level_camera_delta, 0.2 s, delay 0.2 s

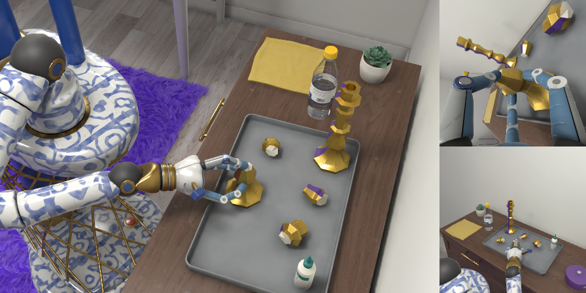R 46 952 697, 96 18 19, -18 98 -1, 43, tips 0 -30 146, 26 13 146, -26 14 146. Base. Camera 1835, 0 77 63, 100 0 0

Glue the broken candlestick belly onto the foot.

R500504500500500500485t500510497i497496499m508491496 B500500500
